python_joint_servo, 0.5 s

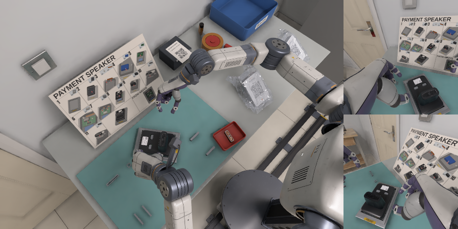R joints 84 26 -71 82 88 -56 42, 631 33 1017, -22 53 -82, 92 38 0, 18, tips 15 24 124, 15 70 126, 6 43 74, -10 40 66, -21 39 59. L joints 61 49 -35 114 55 -88 75, 588 216 1044, 19 -46 -87, -93 -36 -2, 30, tips 15 -16 124, 15 -78 126, 6 -43 74, -10 -40 66, -21 -39 59. Torso joints 617. Base. Camera 411 367 1841, 21 -36 -91, -86 -51 0
right.servo_j([1.458, 0.461, -1.242, 1.429, 1.530, -0.976, 0.731])
right.gripper.move(0.018)
right.move_thumb(0.015, 0.024, 0.124)
right.move_index(0.015, 0.070, 0.126)
right.move_middle(0.006, 0.043, 0.074)
right.move_ring(-0.010, 0.040, 0.066)
right.move_little(-0.021, 0.039, 0.059)
left.servo_j([1.057, 0.863, -0.609, 1.990, 0.959, -1.531, 1.311])
left.gripper.move(0.030)
left.move_thumb(0.015, -0.016, 0.124)
left.move_index(0.015, -0.078, 0.126)
left.move_middle(0.006, -0.043, 0.074)
left.move_ring(-0.010, -0.040, 0.066)
left.move_little(-0.021, -0.039, 0.059)
torso.move(0.617)
base.move(0.000, 0.000, 0.000)

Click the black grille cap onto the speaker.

right.gripper.move(0.017)
left.servo_j([1.060, 0.867, -0.605, 1.985, 0.964, -1.531, 1.304])
left.gripper.move(0.029)
left.move_thumb(0.015, -0.015, 0.124)
left.move_index(0.015, -0.078, 0.125)
left.move_middle(0.006, -0.043, 0.073)
left.move_little(-0.021, -0.040, 0.059)
